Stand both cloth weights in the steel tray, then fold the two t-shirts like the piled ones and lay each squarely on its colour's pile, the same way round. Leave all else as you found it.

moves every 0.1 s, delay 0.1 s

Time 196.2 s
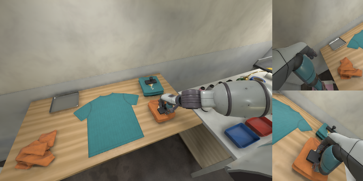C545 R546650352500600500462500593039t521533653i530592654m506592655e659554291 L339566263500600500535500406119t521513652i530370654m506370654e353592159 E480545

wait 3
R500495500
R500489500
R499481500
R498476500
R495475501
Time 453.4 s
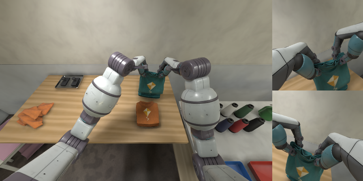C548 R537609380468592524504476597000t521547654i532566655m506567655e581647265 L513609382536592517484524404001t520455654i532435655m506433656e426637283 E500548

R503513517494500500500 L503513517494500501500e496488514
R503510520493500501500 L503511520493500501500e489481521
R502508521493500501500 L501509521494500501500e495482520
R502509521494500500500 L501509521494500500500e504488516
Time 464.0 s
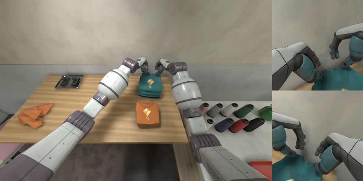C548 R543638430470589534503465594024t522536653i530580655m506580654e580637281 L518637433536589528484535408019t522462653i530423654m506422654e431623300 E500548

R499481498 L500480498502500500500m500499500
R500491498501500500500 L500491498
hold
hold
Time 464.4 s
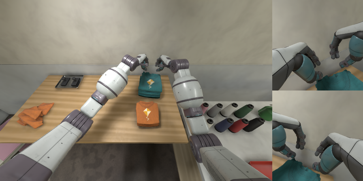C548 R543630429470588538503462592024t522536653i530580655m506580654e580637282 L518630432537588531485538409024t521464654i530420654m506420654e429622301 E500548

hold
hold
R504495494501499500500 L500500499499499501500
R510490488502498500500 L500500498497499502500
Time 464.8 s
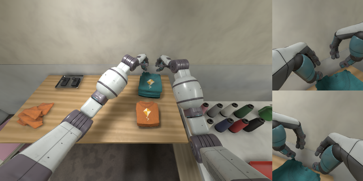C548 R543629428470587538503461592024t522536653i530580655m506580654e581637280 L518630432536588530485537409024t521464654i530420654m506420654e429622301 E500548

R515486481503497499500 L501499497495498504500
R518485475504497498500 L501500496494497506500
R517485471504497498500 L502502495493497508500
R516486470503498498500 L502503496492497509500
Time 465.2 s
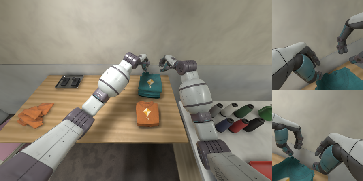C548 R550623418471586542498456590024t522536653i530580655m506580654e590639273 L518631430528593524486528405024t521464654i530420654m506420654e431620304 E500548

R515486469503498497500 L502504496492497509500
R514488468503498496500 L502505497492497509500
R512490466503498497500 L503506497492497509500
R510491465504498497500 L503506497492498509500
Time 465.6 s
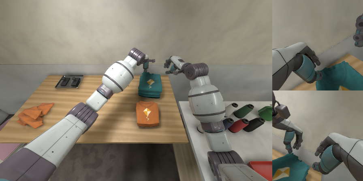C548 R557617405474585546494451587024t522536653i530580655m506580654e599642261 L518633428515598513487515402024t521464654i530420654m506420654e437615309 E500548

R508493465504498497500 L503507497493498508500
R507494465505499497500 L503508497494499507500
R505496467505499497500 L502508498495500506500
R503497471504499498500 L502507499496500505500
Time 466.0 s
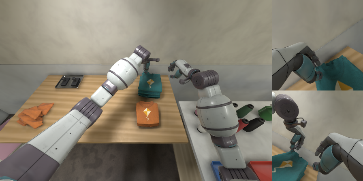C548 R560615390477582552490445583024t522536653i530580655m506580654e605644247 L519637426504600504488504401024t521464654i530420654m506420654e441611312 E500548

R502498478502499499500 L501505500497500504500
R501499485502499499500 L501504500497500503500
R500499492 L500503500
hold
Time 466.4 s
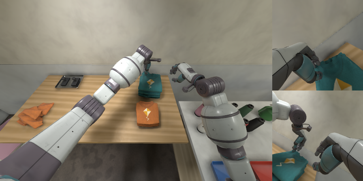C548 R560614382478581555488442581024t522536653i530580655m506580654e607645240 L519638426500600500488500401024t521464654i530420654m506420654e444609313 E500548

hold
hold
L500501500
L500504500
L500506500
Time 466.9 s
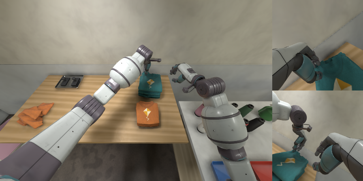C548 R560614382478581554488442581024t522536653i530580655m506580654e607645240 L519639426500600500488500401024t521464654i530420654m506420654e444609313 E500548

L500506500
L500505500
L500506500
L500506500
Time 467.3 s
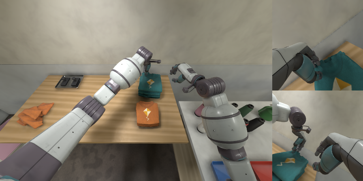C548 R560614382478581554488443581024t522536653i530580655m506580654e607645240 L519641426500600500488500401024t521464654i530420654m506420654e444610313 E500548

L500505500
L500505500
L500506500
L501506500
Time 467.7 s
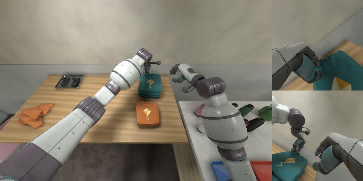C548 R560614382478581554488443581024t522536653i530580655m506580654e607645240 L519644426500600500488500401024t521464654i530420654m506420654e444611312 E500548

L501505500
L500506500
L500506500
L500507500
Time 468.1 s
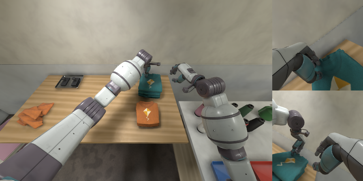C548 R560614382478581554488443581024t522536653i530580655m506580654e607645240 L519646426500600500488500401024t521464654i530420654m506420654e445612312 E500548

L500500500
hold
hold
Lt500501499
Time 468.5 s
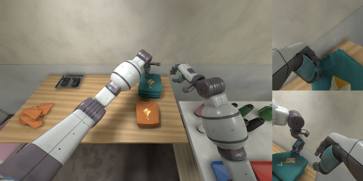C548 R560614383478581554488443581024t522536653i530580655m506580654e607645240 L519646426500600500488500401024t521464654i530420654m506420654e445612312 E500548

hold
hold
Lm500499501
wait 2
Lt501500501
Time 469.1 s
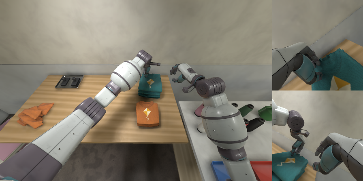C548 R560614382478581554488443581024t522536653i530580655m506580654e607645240 L519646426500600500488500401024t521464653i530420654m506420655e445612312 E500548

Lm500499500
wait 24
Lt500499500
Lt500499500
Lt499500500
Lt500501500
hold
hold
hold
hold
hold
hold
Lt501500500
R499500500499500500500t500496500i500504500m500504500 L499495500t501504500i500496500m500496500
R497500499498500499500t500492500i500508500m500508500 L499485500t501509500i500493500m500491500
R490501496495499497500 L496475498t500510500i500493500m500491500
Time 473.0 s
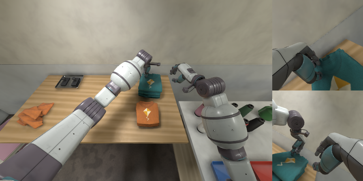C548 R560614382478582553488443582028t521534653i530582655m506582654e607645240 L519645426500600500488500401028t522466653i530418654m506417655e444611312 E500548

R480504493491497496500 L490468493500502500500t500505500m500495500
R473506491490496495500 L479469488500503500500m500499500
R470506490491496495500 L469476482500503500500t500499500m500501500
R469507490491497496500 L463485478500503500500
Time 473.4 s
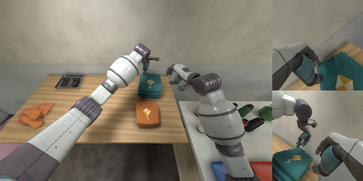C548 R551616379481588543481454587039t521528653i530588655m506588654e606643247 L513632422500600501485501401041t522473653i530412654m506411655e435611311 E500548

R470506492492497496500 L461490477499503500500e459508487
R471507492492497496500 L461493478499503500500
R471507493492497496500 L460496478499503500500
R471508493493496496500 L460499478498503500500
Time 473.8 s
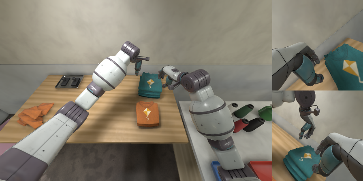C548 R539619374485594531475466591040t521528653i530588655m506588654e602643255 L497628412500600501481501402040t522472653i530412654m506411655e418615304 E500548

R471507492494496497500 L458499479
R471507492494497497500 L458501479498501500500
R471508493494498497500 L458502479
R472508494495498497500 L459501479498501501500e464500480
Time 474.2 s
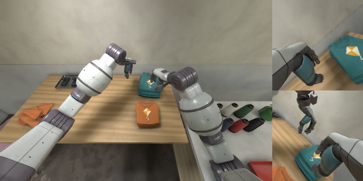C548 R526623371489597522469476592040t521528653i530588655m506588654e596643261 L479627403500600500478500402040t522472653i530412654m506411655e403618295 E500548

R472508494495497497500 L459501480
R473507494495497498500 L459501481498501500500
R473507494495497498500 L459503481
R474507494495497497500 L458503481499501500500
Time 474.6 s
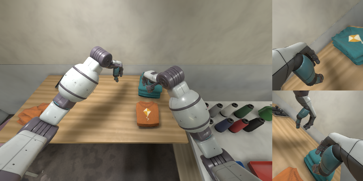C548 R514626368492599514465484592040t521528653i530588655m506588654e589643267 L461628394499600498477498403040t522472653i530412654m506411655e388618285 E500548

R474507495495497497500 L458504481499501500500
R475507495495498497500 L458505482498501500500
R476507496495498497500 L458506483498501501500
R478506497496498498500 L460505484
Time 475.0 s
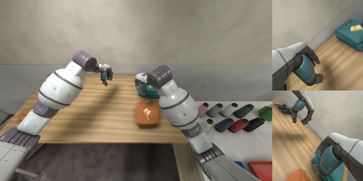C548 R503630365496600507461493592040t521528653i530588655m506588654e581643272 L443630385499600497476497403040t522472653i530412654m506411655e374616273 E500548

R480506497496498498500 L465505486499501500500
R485505497497498498500 L472505488
R489503499498498499500 L478504492499500500500
R493503500498499499500 L486504495
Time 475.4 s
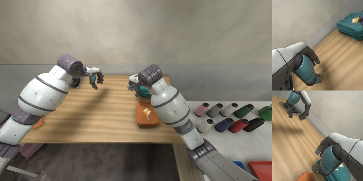C548 R496632364499600502458498591040t521528653i530588655m506588654e577642275 L430632380499600496475496403040t522472653i530412654m506411655e367614265 E500548

hold
hold
L501499500
hold
